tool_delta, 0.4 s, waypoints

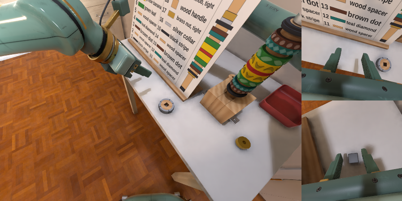R 142 282 495, -21 82 53, 93 0 37, 45. L -27 246 273, 53 76 37, 58 0 -82, 48. Base. Camera 1029, 0 85 53, 100 0 0

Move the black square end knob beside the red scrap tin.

R482500526500500500500 L500500500
